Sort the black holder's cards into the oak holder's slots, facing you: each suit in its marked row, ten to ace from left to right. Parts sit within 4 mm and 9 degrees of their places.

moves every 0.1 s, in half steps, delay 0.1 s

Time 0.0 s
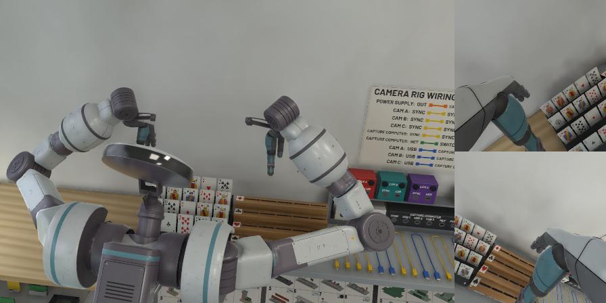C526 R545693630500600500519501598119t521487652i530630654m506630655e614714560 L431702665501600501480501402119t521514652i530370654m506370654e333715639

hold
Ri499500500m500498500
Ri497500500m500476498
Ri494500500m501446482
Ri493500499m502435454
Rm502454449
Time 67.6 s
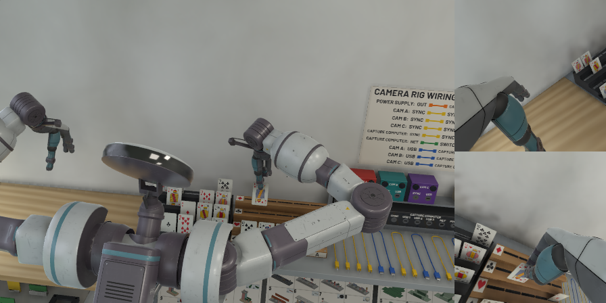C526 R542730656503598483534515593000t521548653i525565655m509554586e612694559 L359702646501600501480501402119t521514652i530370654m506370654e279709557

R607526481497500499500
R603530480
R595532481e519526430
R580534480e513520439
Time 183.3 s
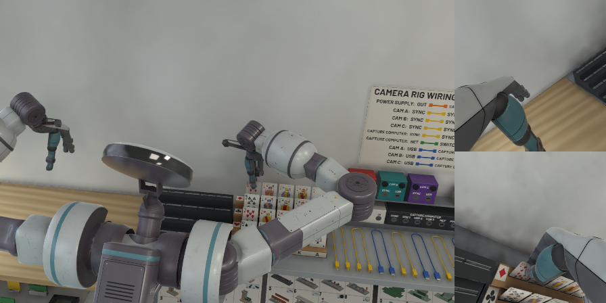C526 R533740674504598482533516593000t521550653i525567655m509554586e604692576 L359702646500600501480501402119t521514652i530370654m506370654e279709557

Rt500501500i500499500
R500502500t499500500i500501500
Rt500499500
Ri500501500
Rt500499500
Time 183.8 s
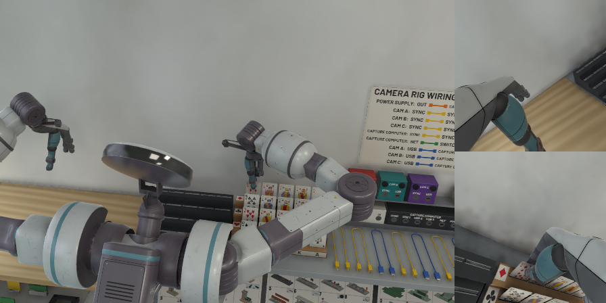C526 R533740674504598482533516593000t521549654i525568656m509554586e604692576 L359702646500600501480501402119t521514652i530370654m506370654e279709557

Rt500497500i499503499
R500498500t500493500i499506499m500500502
R501494502t501491500i499509500m500500504
R501484504t501489500i499511500m500500505
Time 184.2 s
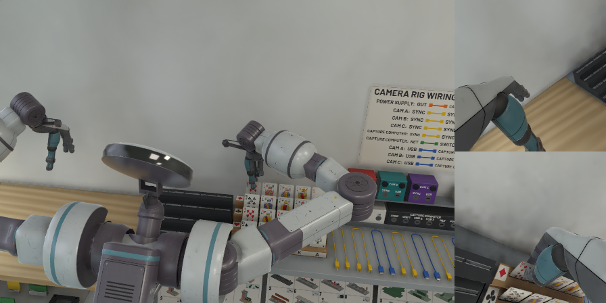C526 R533740674504598482533516593000t521544653i524572655m509554587e604692576 L359702646500600501480501402119t521514652i530370654m506370654e279709557

R501472508t500491500i499509500
R501452515m500500502e491474505
R501432516
R501414508t500499500m499500501
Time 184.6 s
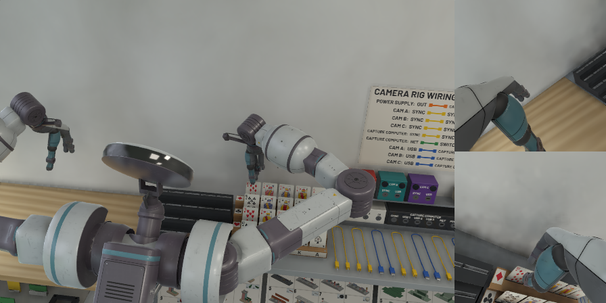C526 R534733677504598482532516593014t521534653i523582655m509554592e603690577 L359702646500600501480501402119t521514652i530370654m506370654e279709557

R497406499
R495414485m500500501
R493428473e496464487
R495448466
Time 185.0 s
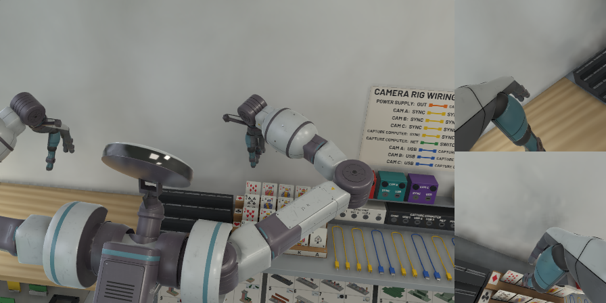C526 R533715675504598482532516593014t521534653i523583655m508554593e600682577 L359702646500600501480501402119t521514652i530370654m506370654e279709557

R496462470
R497478478
R497486486
hold
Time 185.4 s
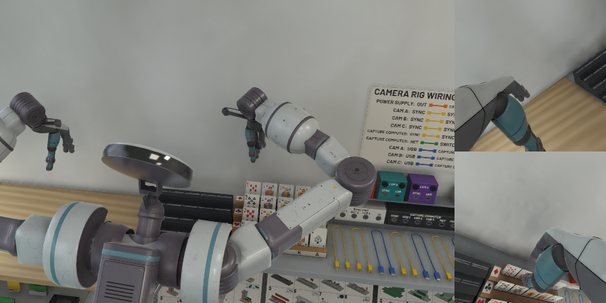C526 R532707670504598483533515593014t521534653i523583655m509554593e600678574 L359702646501600501480501402119t521514652i530370654m506370654e279709557

hold
hold
hold
hold
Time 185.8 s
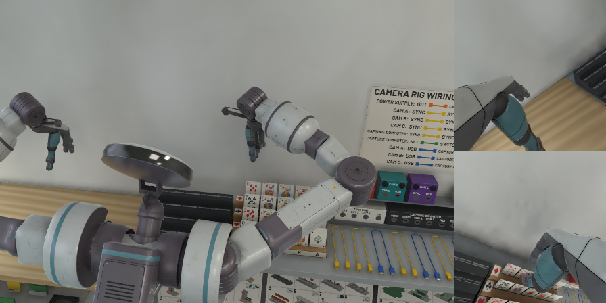C526 R532707669504598482533516593014t521534653i523583655m509554593e600678574 L359702646500600501480501402119t521514652i530370654m506370654e279709557

hold
hold
hold
hold
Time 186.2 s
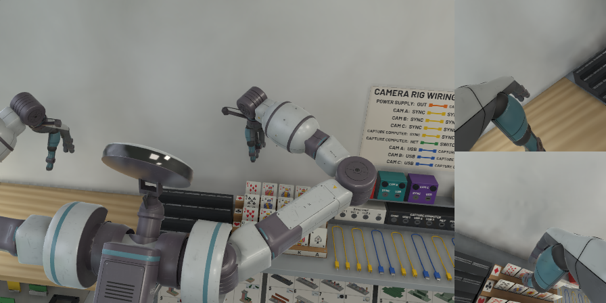C526 R532707669504598482533516593014t521534653i523583655m509554593e600678574 L359702646500600501480501402119t521514652i530370654m506370654e279709557

done
